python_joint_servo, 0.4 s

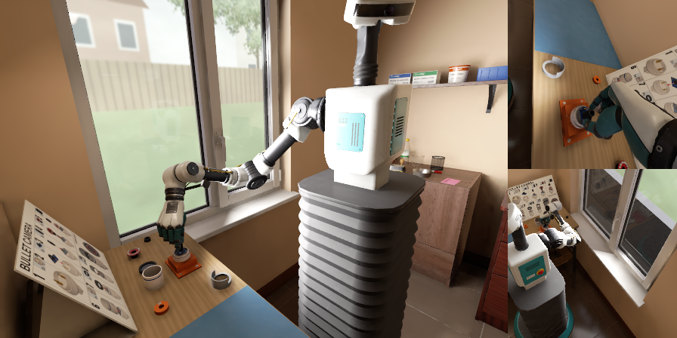R joints 16 38 98 64 -84 -42, 472 -352 82, 0 -2 -100, 64 77 -1, 11, tips 15 28 124, 15 66 125, 6 43 74, -10 40 66, -21 39 59. Torso joints 389. Base. Camera 742 326 520, -64 -72 -28, -74 68 -5
arm.servo_j([0.275, 0.666, 1.705, 1.117, -1.458, -0.732])
arm.gripper.move(0.011)
arm.move_thumb(0.015, 0.028, 0.124)
arm.move_index(0.015, 0.066, 0.125)
arm.move_middle(0.006, 0.043, 0.074)
arm.move_ring(-0.010, 0.040, 0.066)
arm.move_little(-0.021, 0.039, 0.059)
torso.move(0.389)
base.move(0.000, 0.000, 0.000)

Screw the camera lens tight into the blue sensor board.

arm.servo_j([0.548, 0.554, 1.375, 1.184, -1.888, -1.390])
arm.move_index(0.015, 0.065, 0.125)
